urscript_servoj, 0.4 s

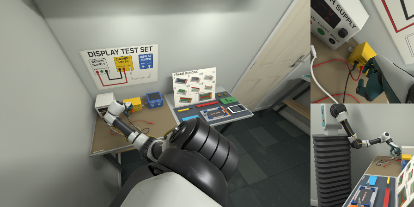R joints 21 5 80 -32 -82 39, 500 -372 69, -17 -20 -96, 70 -71 2, 8, tips 17 30 106, 18 63 108, 6 43 74, -10 40 66, -21 39 59. Torso joints 455. Base. Head -55 46. Camera 38 -70 706, 40 -57 -72, -82 -57 0
servoj([0.3587, 0.0847, 1.3997, -0.5568, -1.4234, 0.6779])
rq_move(233)
set_thumb([0.017, 0.030, 0.106])
set_index([0.018, 0.063, 0.108])
set_middle([0.006, 0.043, 0.074])
set_ring([-0.010, 0.040, 0.066])
set_little([-0.021, 0.039, 0.059])
set_torso([0.455])
set_base([0.000, 0.000, 0.0000])
set_head([-0.9621, 0.8008])

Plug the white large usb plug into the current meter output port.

servoj([0.4734, -0.1030, 1.1774, -0.6843, -1.3555, 1.2659])
rq_move(232)
set_index([0.018, 0.064, 0.108])
set_base([0.000, 0.000, -0.0003])
